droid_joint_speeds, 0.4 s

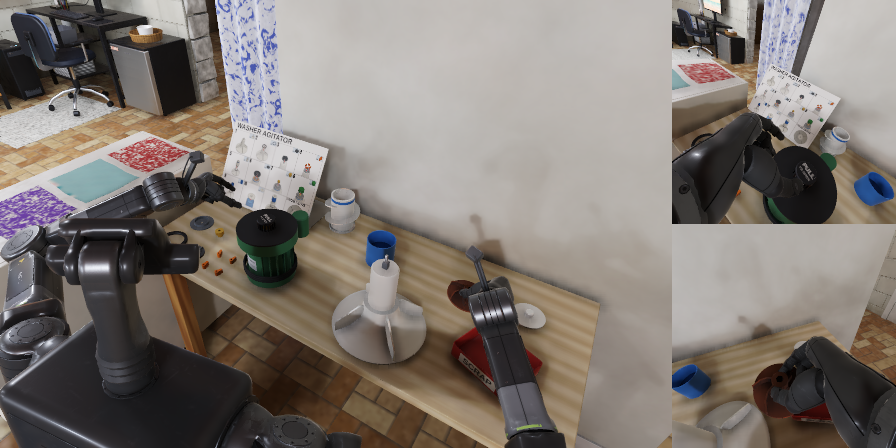R joints 71 80 -53 105 -118 51 -90, 581 -415 236, 48 50 -72, 71 -70 -1, 11, tips 16 29 124, 16 64 125, 7 45 63, -10 43 56, -22 42 51. L joints 88 56 -61 112 45 -71 114, 619 221 305, 53 -56 -64, -73 -68 -1, 45, tips 15 -6 125, 15 -87 125, 6 -44 74, -10 -40 66, -21 -39 60. Torso joints 189. Base. Camera -158 -365 928, 74 28 -61, 37 -93 2

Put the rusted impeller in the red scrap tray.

[-0.23, -0.04, -0.13, -0.46, 0.09, -0.34, -0.44, 1.00, 0.000, 0.000, 0.000, 0.000, 0.000, 0.000, 0.000, 0.000, 0.000, 0.000, 0.000, 0.000, 0.000, 0.000, 0.000, 0.04, 0.03, 0.04, 0.02, 0.07, -0.04, -0.04, 0.53, 0.000, 0.000, 0.000, 0.000, 0.000, 0.000, 0.000, 0.000, 0.000, 0.000, 0.000, 0.000, 0.000, 0.000, 0.000, 0.000, 0.000, 0.000, 0.000]
